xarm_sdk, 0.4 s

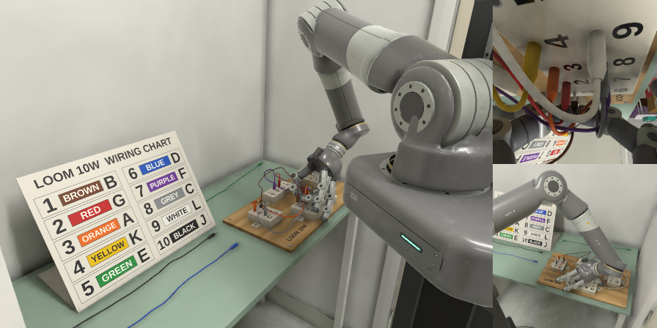R 39 -475 63, 70 21 -68, -29 96 -1, 1, tips 0 -14 159, 30 94 177, 0 10 162, -30 96 176. Base. Camera 464 377 562, -27 -88 -38, -96 29 1
arm.set_servo_cartesian([38.6, -475.4, 62.9, -179.5, 47.1, -162.6])
arm.set_gripper_position(5)
arm.move_thumb(0.0, -13.7, 158.6)
arm.move_index(30.3, 94.4, 176.8)
arm.move_middle(0.0, 10.4, 161.8)
arm.move_ring(-30.3, 95.6, 176.3)
base.move(0.0, 0.0, 0.0)

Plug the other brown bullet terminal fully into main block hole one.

arm.set_servo_cartesian([38.4, -475.6, 60.2, -179.5, 47.1, -162.6])
arm.set_gripper_position(0)
arm.move_thumb(0.0, -1.7, 150.6)
arm.move_index(30.3, 96.6, 175.8)
arm.move_middle(0.0, -9.6, 147.8)
arm.move_ring(-30.3, 96.3, 175.3)
base.move(0.1, 0.0, 0.0)
